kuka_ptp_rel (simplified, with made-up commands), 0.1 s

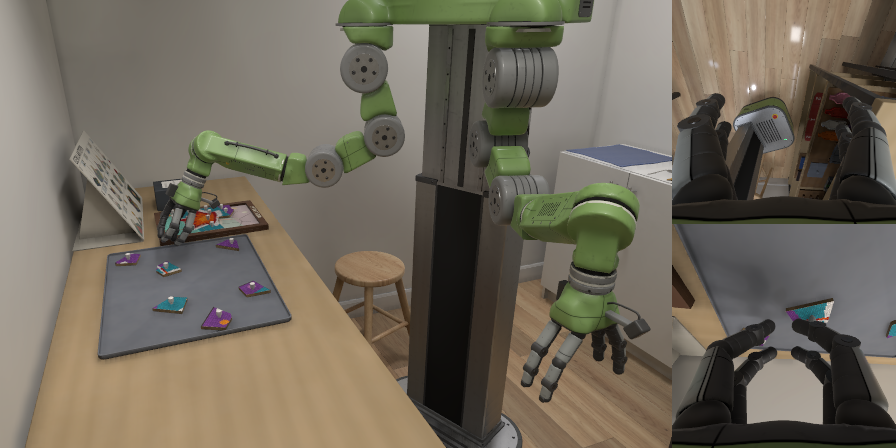R joints 48 -18 66 56 46 -96 -95, 472 -526 77, 48 -11 -87, 23 97 0, 18, tips 18 -17 147, 18 17 147, -18 16 146, -18 -17 147. L joints 46 -29 81 60 123 144 -124, 336 464 97, 0 0 -100, 93 -36 0, 126, tips 18 74 147, 18 -74 147, -18 -74 147, -18 74 147. Torso joints 708. Base. Camera 1050 674 601, -66 -66 -37, -71 71 -1

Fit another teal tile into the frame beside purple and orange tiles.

R: PTP_REL {A1 -1.31, A2 1.61, A3 -1.02, A4 -1.17, A5 0.76, A6 0.10, A7 -1.92}
R: GRIP(17.8)
L: PTP_REL {A1 0.04, A2 -0.06, A3 0.03, A4 0.04, A5 0.01, A6 0.00, A7 -0.04}
